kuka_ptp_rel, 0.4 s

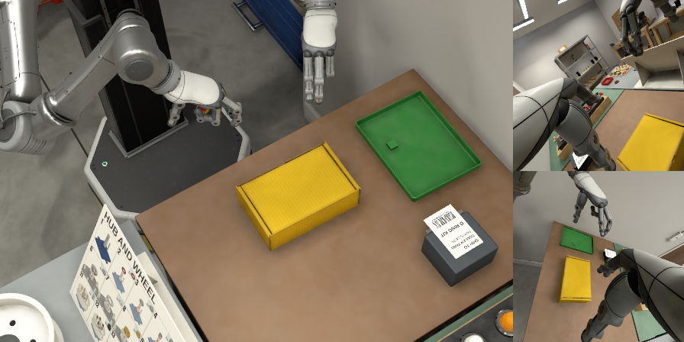R joints 55 37 -25 118 72 -99 13, 600 -103 385, -4 -6 -100, 53 84 -7, 104, tips 9 -10 133, 26 111 135, 7 113 136, -11 44 71. L joints 32 22 -10 128 36 -89 11, 630 145 345, 28 -20 -94, -77 53 -35, 104, tips 9 11 133, 25 -110 136, 7 -113 135, -11 -44 71. Torso joints 843. Base. Camera 1463 -476 1646, -47 26 -85, 56 83 -5

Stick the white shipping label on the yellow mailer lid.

R: PTP_REL {A1 0.05, A2 0.03, A3 0.09, A4 -0.04, A5 0.09, A6 -0.07, A7 -0.03}
L: GRIP(103.3)
SET_torso({t1 -36.0})
